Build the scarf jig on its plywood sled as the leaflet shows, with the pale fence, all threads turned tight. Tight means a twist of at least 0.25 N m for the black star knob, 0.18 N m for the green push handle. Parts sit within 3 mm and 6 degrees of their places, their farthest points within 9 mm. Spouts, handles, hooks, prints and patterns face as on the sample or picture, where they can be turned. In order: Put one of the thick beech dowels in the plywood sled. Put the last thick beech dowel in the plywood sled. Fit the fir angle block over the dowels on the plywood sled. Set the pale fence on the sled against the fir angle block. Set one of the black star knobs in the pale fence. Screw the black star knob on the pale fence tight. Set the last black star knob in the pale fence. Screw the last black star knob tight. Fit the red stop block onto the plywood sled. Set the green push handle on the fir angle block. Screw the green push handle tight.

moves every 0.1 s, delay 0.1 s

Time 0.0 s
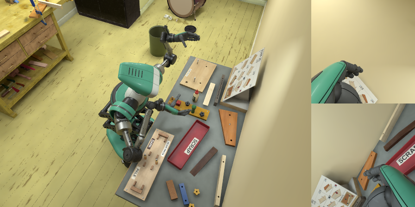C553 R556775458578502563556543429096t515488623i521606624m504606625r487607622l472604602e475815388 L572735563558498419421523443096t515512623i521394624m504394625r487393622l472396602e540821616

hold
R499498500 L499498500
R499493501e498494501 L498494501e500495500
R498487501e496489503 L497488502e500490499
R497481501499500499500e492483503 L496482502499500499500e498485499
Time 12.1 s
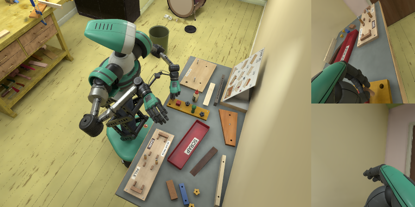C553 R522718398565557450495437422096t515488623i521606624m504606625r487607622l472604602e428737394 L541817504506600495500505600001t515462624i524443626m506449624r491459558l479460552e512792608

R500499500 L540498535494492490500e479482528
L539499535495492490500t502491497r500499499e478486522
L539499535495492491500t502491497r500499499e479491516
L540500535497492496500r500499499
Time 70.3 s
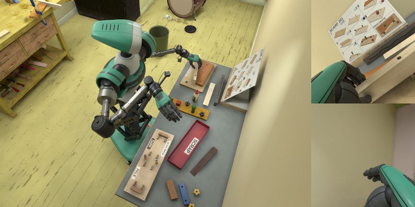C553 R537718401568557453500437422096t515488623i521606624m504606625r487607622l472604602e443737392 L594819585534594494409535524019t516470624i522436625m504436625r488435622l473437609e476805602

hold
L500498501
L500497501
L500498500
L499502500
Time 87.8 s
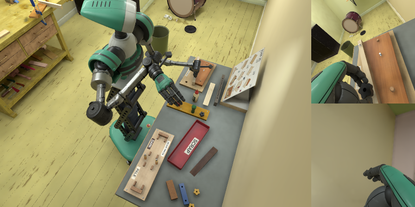C553 R537686401568557453500437422096t515488623i521606624m504606625r487607622l472604602e444709394 L588812558504600499493499400029t516475624i524431625m507431625r490457556l478458551e507778566

L499504500
L500504500
L500504500
hold
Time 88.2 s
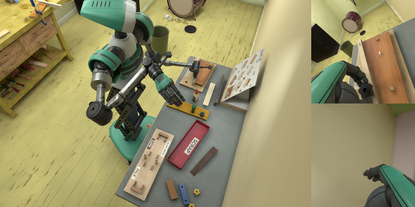C553 R537686401568557453500437422096t515488623i521606624m504606625r487607622l472604602e444709394 L588814558505600499493499400029t516475624i524431625m507431625r490457556l478458551e506779566

hold
hold
L500499500501508503500
L501499500501518505500
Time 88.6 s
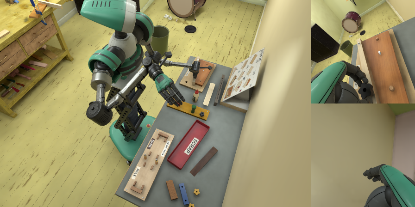C553 R537686401568557453500437422096t515488623i521606624m504606625r487607622l472604602e444709394 L588815558505600499493499400029t516475624i524431625m507431625r490457556l478458551e506779566

L501499501501532503500
L500499501500544501500e480501544
L499499501500550500500t500489498m500505499
L500499501500551500500
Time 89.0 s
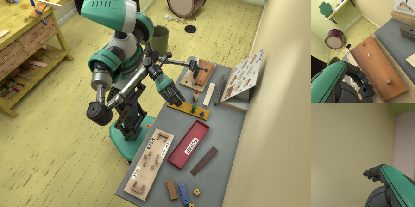C553 R538686401568557454500437422096t515488623i521606624m504606625r487607622l472604602e444709394 L588815559500600499452499412029t516475624i524432625m506432625r490457556l478458551e501779577

L500499501500552500500e484486556
L500500501499552500500
L500500501499551500500
L500499501499551500500t498489497e503465554
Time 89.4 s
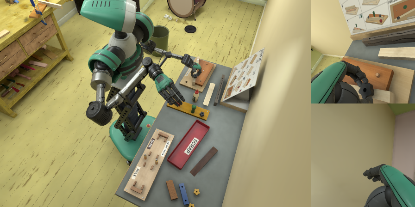C553 R537686401568557454500437422096t515488623i521606624m504606625r487607622l472604602e444709394 L588815559499600500405499468029t517475624i524431625m507432626r490457556l478458551e495774600

L500500500499552500500
L500500500499551500500
L500500500499549500500
L500500501499548500500e531458523
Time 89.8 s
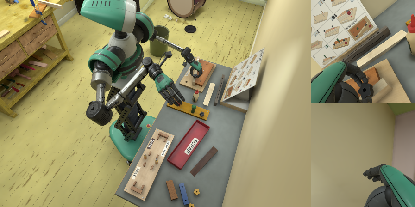C553 R537686401568557454500437422096t515488623i521606624m504606625r487607622l472604602e444709394 L588815559499600500408499540029t515475624i524432625m507431626r490457556l478458551e499758620

L501500501499546501500
L501500502499544501500t502489498i499505499
L501499502499546500500
L501500501499549500500
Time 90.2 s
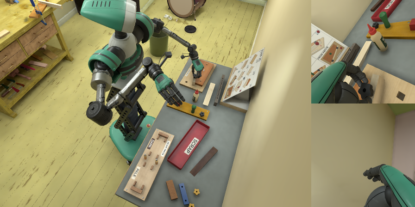C553 R537686401567557453500437422096t515488623i521606624m504606625r487607622l472604602e444709394 L588815559499600501446499584029t514475624i524432625m507431626r490457556l478458551e511746625

L501500500499551501500
L500500500500552501500
L500499499500545501500
L500499499500531501500
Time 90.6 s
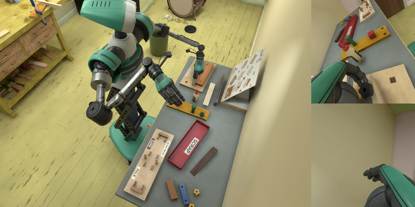C553 R537686401568557453500437422096t515488623i521606624m504606625r487607622l472604602e444709394 L588815559500600500523500597029t516475624i524431625m507431626r490457556l478458551e523750614

L500499500500521500500
L499499500500517500500
L500500500500517500500e513495488
L500500500500517500500
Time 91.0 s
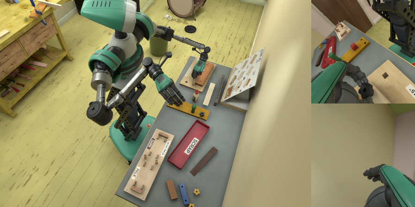C553 R537686401567557453500437422096t515488623i521606624m504606625r487607622l472604602e444709394 L588815559499600500557501582029t516475624i524431625m507431626r490457556l478458551e530751605

L500500500501520500500
L500500499501527500500
L500500499500527500500
L500500499500520500500
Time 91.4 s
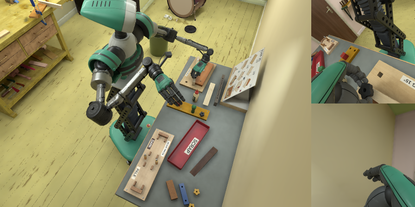C553 R537686401568557453500437422096t515488623i521606624m504606625r487607622l472604602e444709394 L588815559499600500580500561029t516475624i524431625m507431626r490457556l478458551e536749599

L500500500501511500500
hold
L500500500500501500500
hold
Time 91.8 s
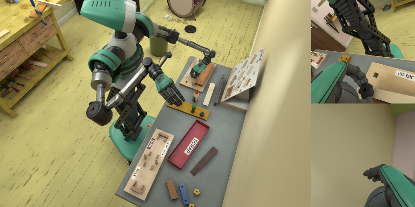C553 R537686401568557453500437422096t515488623i521606624m504606625r487607622l472604602e444709394 L588815559499600501590500544029t516475624i524431625m507431626r490457556l478458551e539748595

Lt499489497
L500500500500499500500t499494499i500503499m500503499
L499500500500498500500t501500500i500501500m500501500
L499500500500493500500t500501500i500499500m500499500
L500500500500486500500t500501500i500498500m500498500
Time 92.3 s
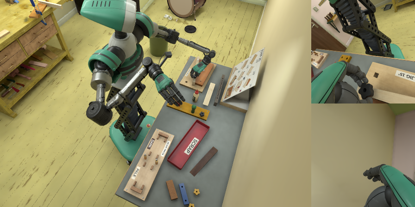C553 R537686401568557453500437422096t515488623i521606624m504606625r487607622l472604602e444709394 L588815559499600501589500545030t516476624i524431625m507431626r490457556l478458551e538748595

L500501500500473500500t500502500i500497500m500497500
L500501501500457500500t501502500i500497500m500497500
L499500502500447500500t500506500i500494500m500493500r500502504l500501503
L499499502499445499500e465496545
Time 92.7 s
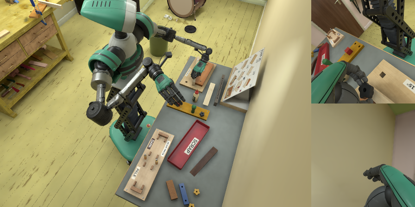C553 R538686401568557454500437422096t515488623i521606624m504606625r487607622l472604602e444709394 L588816559499600501558500581036t516479624i524428626m507428626r490457556l478458551e533750603

L500499501499445499500m500497499r500502507l501502506
L500499500499445500500
L500499500500447500500r500500504l500500503
L500499499500451499500r500500502l500500502
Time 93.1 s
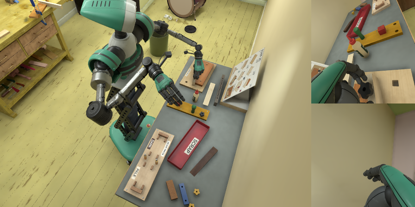C553 R537686401568557453500437422096t515488623i521606624m504606625r487607622l472604602e444709394 L588816559498600500483499599045t515483624i524423625m507423625r490459563l479461557e519747620

L499499498499454499500r500500502l500500502e477494516
L498499498499455499500e470518503
L499500499500455499500
L500500500500452499500e468543481
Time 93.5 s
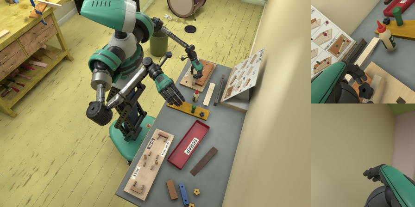C553 R537686401568557453500437422096t515488623i521606624m504606625r487607622l472604602e444709394 L588816559498600499426499567045t516483624i524423625m507423625r490459565l479460559e508745626

L501499500501448499500
L501500501501445500500
L501498500501445499500
L500500499501445500500
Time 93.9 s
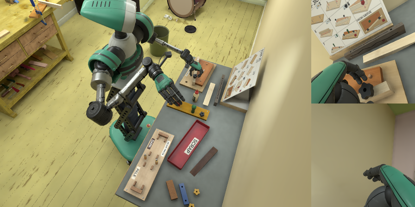C553 R537686401568557453500437422096t515488623i521606624m504606625r487607622l472604602e444709394 L588816559499600498400499499045t516483624i524423625m507423625r490459565l479460559e497764614

L500500499501445500500
L500500499501445500500e515521440
L500500498502445501500
L500499498501451501500
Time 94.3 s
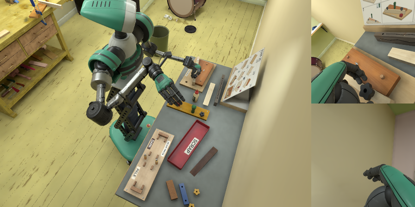C553 R537686401568557453500437422096t515488623i521606624m504606625r487607622l472604602e444709394 L588815559501600498430499428045t516483624i524423625m507423625r490459565l479460559e498777591

L499499497501459501500e522501460
L499500498501471501500
L500500499501482501500
L500499500500491500500
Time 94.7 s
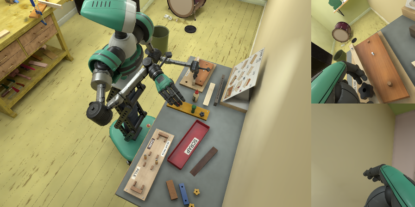C553 R537686401567557453500437422096t515488623i521606624m504606625r487607622l472604602e444709394 L588815558500600499476499403045t516483624i524423625m507423625r490459565l479460559e506778574

L500499500500496500500
hold
hold
hold
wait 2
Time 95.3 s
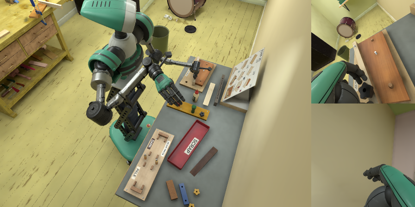C553 R537686401568557453500437422096t515488623i521606624m504606625r487607622l472604602e444709394 L588815558500600499482499402045t516483624i524423625m507423625r490459565l479460559e508778571

hold
L500501500
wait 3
L499499501500501500500t499496500i499504500m500504500
L499499501500503500500t499490500i499510500m500509500
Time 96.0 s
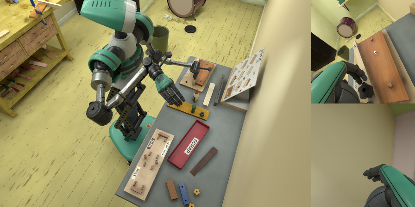C553 R537686401568557453500437422096t515488623i521606624m504606625r487607622l472604602e444709394 L588816558500600499482499402045t516483624i524423625m507423625r490459565l479460559e508778571

L500500501500507500500t500488500i500512500m500512500
L500500500500514500500t500492500i500508500m500508500e495500515
L500500500500529500500t500497499i500501499m500500499
L500500500500544500500t501493497i499502498m499501498r500500498l500500498
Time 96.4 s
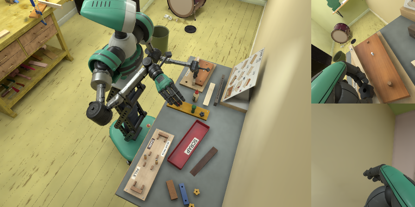C553 R537686401568557454500437422096t515488623i521606624m504606625r487607622l472604602e444709394 L588815559500600500467500406030t515476625i524432626m507432626r490459565l479460559e506778575

L500500500500552500500t501489497i499503498m499503498r500500497e480492556
L500499501500554500500t501490498i499504499l501500497
L500499501499554500500t500490498i499506499m500505499r500500497
L500499501499554500500r500500497l501499498e493469558
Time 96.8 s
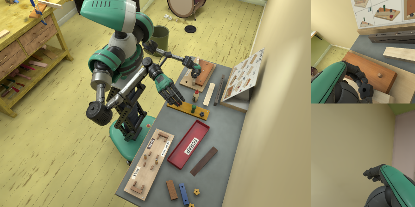C553 R537686401568557454500437422096t515488623i521606624m504606625r487607622l472604602e444709394 L588816559499600500412499453029t516475624i523431625m506431625r490459563l479460557e498775596

L500499501499554500500l500500498
L500499500499554500500r500500497l500500498
L500500500499553500500l500500498
L500500500499552500500
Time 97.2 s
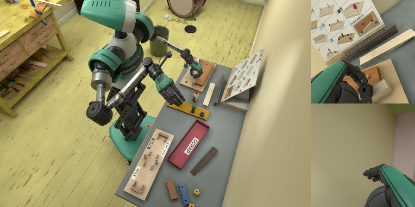C553 R537686401568557454500437422096t515488623i521606624m504606625r487607622l472604602e444709394 L588816559499600500404499529029t515474624i523431625m506431625r490459559l479460554e499760618

L500499500499547500500i500506499r500499498l500499498
L501499501499543501500
L501500502499542501500
L501499502499545500500r499499499l500499499
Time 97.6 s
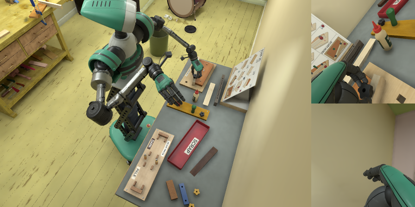C553 R537686401567557453500437422096t515488623i521606624m504606625r487607622l472604602e444709394 L588816559498600501443499582029t515475624i524432625m506431625r490459557l478459552e511742627

L500500501499548500500
L501500500499552500500
L501500500500554501500
L500500500500554500500
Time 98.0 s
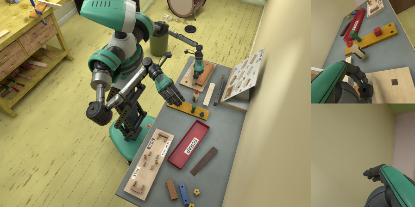C553 R537686401568557453500437422096t515488623i521606624m504606625r487607622l472604602e444709394 L588816559499600500511500599029t515475624i524431625m506431625r490458556l478458551e520748618

L500499499500552500500e535501461
L500499500501546500500
L500499500501537500500
L500499500501525500500
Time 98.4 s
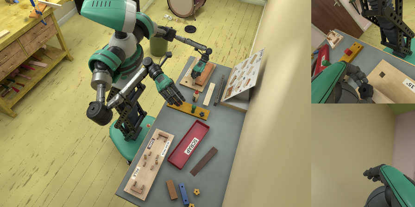C553 R538686401567557453500437422096t515488623i521606624m504606625r487607622l472604602e444709394 L588816559499600500572501569029t515475624i524432625m506431625r490458556l478458551e533749603

L500499500501515500500
hold
L500500500500502500500
hold
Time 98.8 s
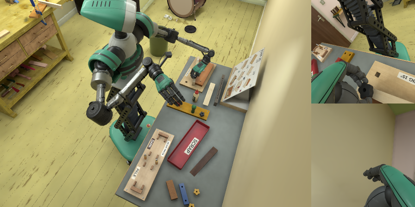C553 R537686401568557453500437422096t515488623i521606624m504606625r487607622l472604602e444709394 L588816559499600500584501554029t515475624i524432625m506431625r490458556l478458551e537749598

hold
L500499500500498500500t500493499i499504499m500503499r500499499
L500499500500496500500t500498500i500501500m500501500r500499500
L499499500500490500500t500501500i500499500m500499500r500501500
L499500500500481500500t500501500i500499500m500499500r500501500
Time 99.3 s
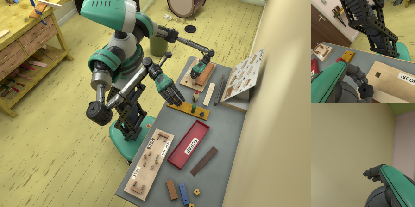C553 R537686401568557453500437422096t515488623i521606624m504606625r487607622l472604602e444709394 L588816559499600500583501556030t515476624i524431625m506431625r490457556l478458551e537749598

L500500500500466500500t500502500i500498500m500498500
L500500501500453500500t501502500i500497500m500497500e473498538
L499500502500447500500t501506500i500493500m500494500r500500502l500501501
L499499501500446499500l500502504
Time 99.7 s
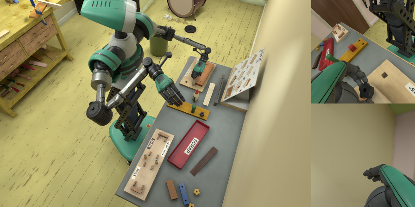C553 R538686401568557454500437422096t515488623i521606624m504606625r487607622l472604602e444709394 L588816559499600501550500587034t515478624i524429626m506429625r490458556l478458551e530749608

L500499500499447499500r500501506l501503504
L500499500499448499500r500501504l501501505
L500500500500452500500
L499500499500457500500r500500502l500499503e485483518
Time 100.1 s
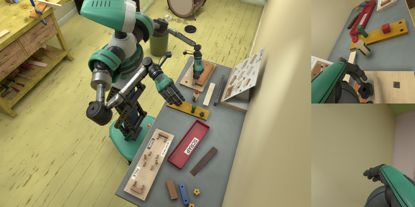C553 R537686401568557453500437422096t515488623i521606624m504606625r487607622l472604602e444709394 L588816559498600500476499597045t515483624i524423626m506424625r490459561l478461556e517743623

L499500498499460499500r500500502l500500502e478507508
L499500498499459499500r500500502e467533496
L499500500500456500500r500500502e464546485
L500499502501451500500r500500502l501500501
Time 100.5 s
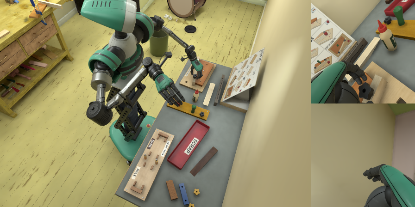C553 R538686401567557453500437422096t515488623i521606624m504606625r487607622l472604602e444709394 L587816559498600499425499566045t515483624i524423626m506424625r490459564l478461559e508745627

L500500501501448499500r500500502
L501500500501447499500
L501500500501447500500
L500500499501447500500
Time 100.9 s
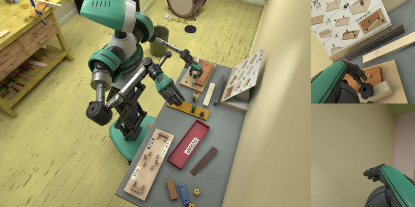C553 R537686401568557453500437422096t515488623i521606624m504606625r487607622l472604602e444709394 L588816559499600498400499500045t515483624i524423626m506424625r490460566l479461560e496765613

L499501499501447501500
L499500498501447501500e517520442
L499500498501448501500
L499500497501454501500
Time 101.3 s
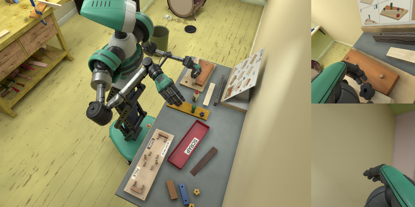C553 R537686401567557453500437422096t515488623i521606624m504606625r487607622l472604602e444709394 L588816559500600498427499431045t515483624i524423626m506424625r490460566l479461560e499777590

L499500497501463501500
L500500498501474501500e517497478
L500500499500484501500
L500500500500493501500
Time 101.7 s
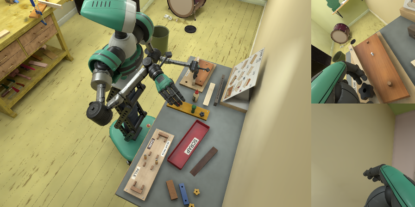C553 R537686401567557453500437422096t515488623i521606624m504606625r487607622l472604602e444709394 L588816559501600500474500403045t515483624i524423626m506424625r490460566l479461560e506778574

L499500499
L499499500500500500500
hold
L500500500
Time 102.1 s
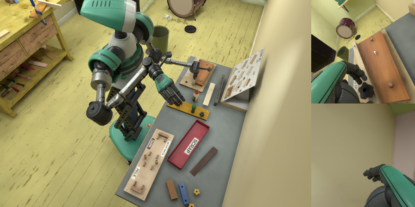C553 R537686401568557453500437422096t515488623i521606624m504606625r487607622l472604602e444709394 L588816559500600500480500402045t515483624i524423626m506424625r490460566l479461560e508778573

Lt500497500i500503500m500503500
L500500500500501500500t500492500i500509500m500508500
L500500500500503500500t500488500i500513500m500512500
L500499500500507500500t500489500i500511500m500511500
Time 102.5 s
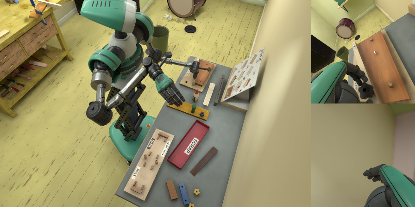C553 R537686401568557453500437422096t515488623i521606624m504606625r487607622l472604602e444709394 L588816559500600500479500402034t515478624i524429626m506429625r490460566l479461560e508778573

L500499500500514500500t499500500i499501500m500501500
L500500500500529500500t500496498i499502498m500501498r500500499l500500499
L500500500500544500500t501491497i499504498m500503497r500500497l500500497e482496547
L500500500500552500500t501489497i499506498m500505498
